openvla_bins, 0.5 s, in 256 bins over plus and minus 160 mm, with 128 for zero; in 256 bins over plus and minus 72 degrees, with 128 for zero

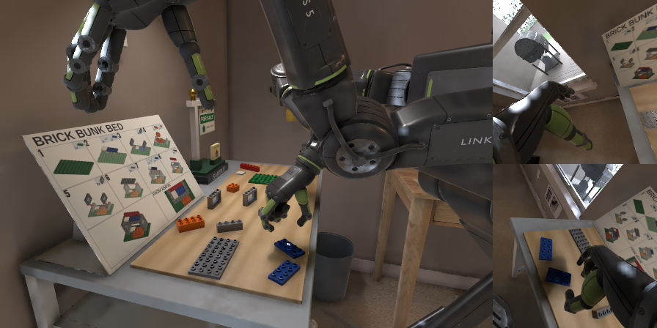R 86 140 594, 1 96 27, -94 10 -33, 37, tips 15 11 112, 15 82 113, 6 43 74, -10 40 65, -22 39 59. L -101 -70 292, 0 96 27, 100 -3 9, 96, tips 15 12 123, 21 -106 124, 4 -106 125, -13 -107 122, -28 -104 102. Base. Camera 348, 0 -96 -27

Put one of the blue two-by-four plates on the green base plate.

123 162 68 127 82 115 97 128 128 128 128 128 128 128 128 128 128 128 128 128 128 128 128 128 127 128 128 128 255 128 128 128 128 128 128 128 128 128 128 128 128 128 128 128 128 128 128
